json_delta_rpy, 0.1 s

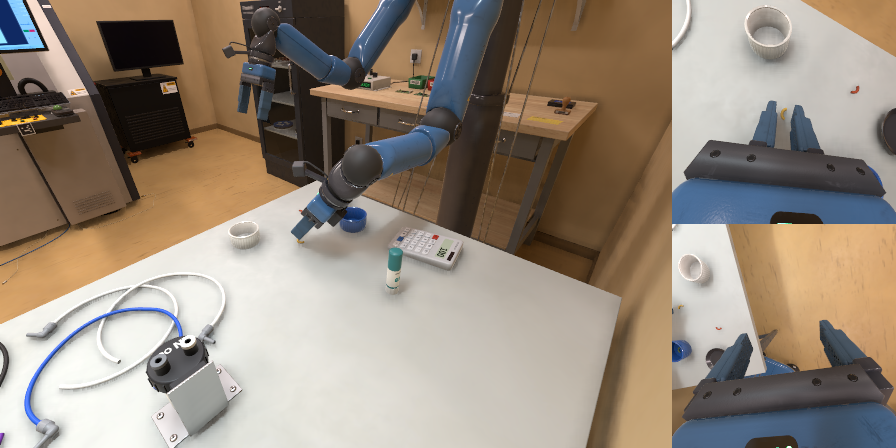R 629 49 226, 30 18 -94, 55 -84 1, 94. L 541 403 44, 52 -35 -78, -56 -83 0, 23. Camera 578 1018 447, -16 -83 -54, -98 20 -2

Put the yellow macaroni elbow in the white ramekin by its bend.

{"left": {"position": {"x": 2.1, "y": -1.4, "z": -5.8}, "rotation": {"roll": -0.1, "pitch": 0.1, "yaw": 0.4}, "grip": 0.18}}
